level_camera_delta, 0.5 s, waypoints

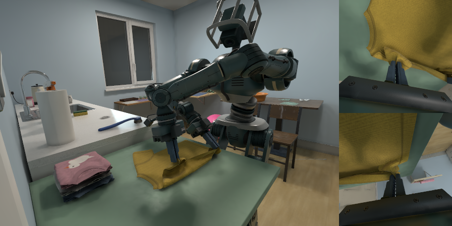R 175 295 634, 52 66 -54, 72 0 69, 4. L 5 276 512, 16 98 -16, 72 0 70, 4. Base. Camera 1182, -1 23 97, 100 5 0

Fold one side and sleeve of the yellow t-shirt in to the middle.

R493501508497499497501 L489525511498500498502
